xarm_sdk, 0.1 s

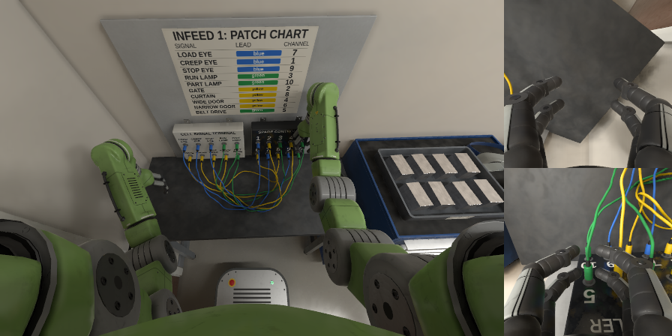R 614 -219 175, 0 0 -100, -2 100 0, 20, tips 19 -18 147, 18 18 147, -18 18 146, -18 -17 147. L 422 388 126, 0 0 -100, -51 86 0, 70, tips 19 42 147, 18 -43 146, -18 -43 147, -18 43 147. Base. Head 0 57. Camera 104 1 809, 54 0 -84, 0 -100 0
right.set_servo_cartesian([614.0, -219.0, 175.1, -180.0, 0.2, -178.8])
right.set_gripper_position(134)
right.move_thumb(18.7, -18.0, 146.7)
right.move_index(18.4, 17.9, 146.6)
right.move_middle(-18.4, 17.7, 146.4)
right.move_ring(-18.4, -17.4, 146.6)
left.set_servo_cartesian([422.1, 388.0, 126.1, -179.9, 0.0, -149.1])
left.set_gripper_position(469)
left.move_thumb(18.7, 42.3, 147.1)
left.move_index(18.4, -43.2, 146.3)
left.move_middle(-18.4, -42.8, 147.1)
left.move_ring(-18.4, 42.6, 147.0)
base.move(0.0, 0.0, 0.0)
head.move(0.0, 57.3)

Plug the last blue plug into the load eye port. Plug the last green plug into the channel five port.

right.set_servo_cartesian([592.0, -231.9, 186.2, -179.9, 0.1, -183.2])
right.set_gripper_position(132)
right.move_thumb(18.7, -17.9, 146.7)
right.move_index(18.4, 18.1, 146.4)
right.move_middle(-18.4, 17.7, 146.3)
right.move_ring(-18.4, -18.2, 147.1)
left.set_servo_cartesian([422.2, 388.1, 126.1, -179.9, 0.0, -149.1])
left.move_thumb(18.7, 42.2, 147.0)
left.move_index(18.4, -42.6, 147.1)
left.move_middle(-18.4, -42.4, 147.1)
left.move_ring(-18.4, 42.4, 147.0)
base.move(0.2, 0.0, 0.0)
